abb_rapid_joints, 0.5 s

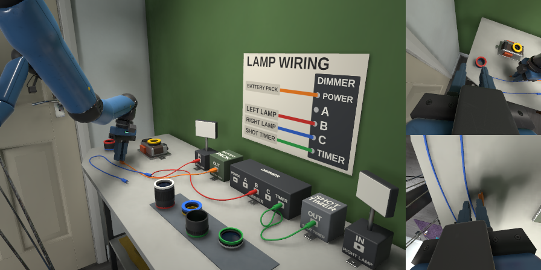R joints -29 32 56 9 -102 -52, 488 48 33, -28 2 -96, 95 -14 -28, 14. L joints 29 0 137 28 -98 -26, 482 317 276, 70 -14 -70, -20 -98 0, 30. Torso joints 721. Base. Camera -183 -865 448, 77 57 -29, 59 -81 -2
T_ROB_R: MoveAbsJ [-28.9,31.6,56.4,8.8,-101.6,-52.1], vmax, fine, tool0;
T_ROB_R: g_MoveTo 14.0;
T_ROB_L: MoveAbsJ [28.5,0.2,137.3,27.8,-98.3,-26.0], vmax, fine, tool0;
T_ROB_L: g_MoveTo 30.1;
Set_torso [721.2];
Set_base [0.0,0.0,0.0];

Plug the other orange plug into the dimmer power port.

T_ROB_R: MoveAbsJ [-28.7,33.1,52.6,8.7,-99.2,-52.7], vmax, fine, tool0;
T_ROB_L: MoveAbsJ [28.5,0.3,137.1,27.8,-98.3,-26.0], vmax, fine, tool0;
Set_base [0.1,0.0,0.0];
